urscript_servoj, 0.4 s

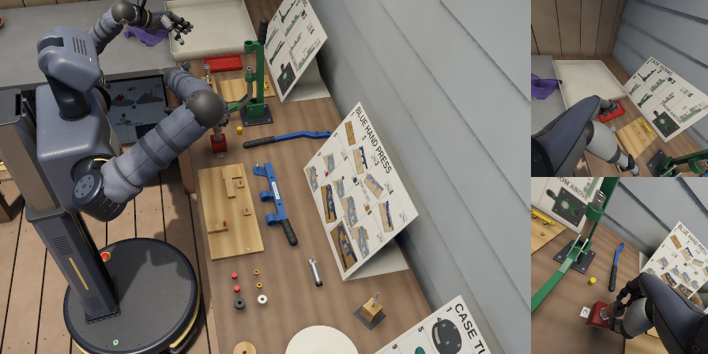R joints 120 -6 -106 103 83 -85 124, 434 103 110, 1 1 -100, 96 -27 1, 20, tips 15 22 124, 16 70 126, 6 43 74, -10 40 66, -22 39 59. L joints -14 70 59 139 66 -95 111, 412 412 259, 68 -40 -61, -42 -90 13, 96, tips 15 12 123, 21 -106 124, 4 -106 125, -13 -107 122, -28 -104 102. Torso joints 611. Base. Camera 217 -1044 1172, 21 62 -75, 95 -31 1
servoj([2.0912, -0.1022, -1.8530, 1.8016, 1.4503, -1.4851, 2.1591]) # right
rq_move(203) # right
set_thumb([0.015, 0.022, 0.124]) # right
set_index([0.016, 0.070, 0.126]) # right
set_middle([0.006, 0.043, 0.074]) # right
set_ring([-0.010, 0.040, 0.066]) # right
set_little([-0.022, 0.039, 0.059]) # right
servoj([-0.2391, 1.2141, 1.0229, 2.4238, 1.1537, -1.6589, 1.9316]) # left
rq_move(0) # left
set_thumb([0.015, 0.012, 0.123]) # left
set_index([0.021, -0.106, 0.124]) # left
set_middle([0.004, -0.106, 0.125]) # left
set_ring([-0.013, -0.107, 0.122]) # left
set_little([-0.028, -0.104, 0.102]) # left
set_torso([0.611])
set_base([0.000, 0.000, 0.0000])

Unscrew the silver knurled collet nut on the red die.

servoj([1.9419, -0.1691, -1.7467, 1.6463, 1.4870, -1.7895, 2.3711]) # right
rq_move(255) # right
set_thumb([0.016, 0.033, 0.122]) # right
set_index([0.017, 0.057, 0.123]) # right
set_middle([0.006, 0.043, 0.073]) # right
set_ring([-0.010, 0.041, 0.066]) # right
set_little([-0.021, 0.039, 0.058]) # right
servoj([-0.2384, 1.2151, 1.0230, 2.4257, 1.1545, -1.6593, 1.9335]) # left
set_base([0.000, 0.000, -0.0006])
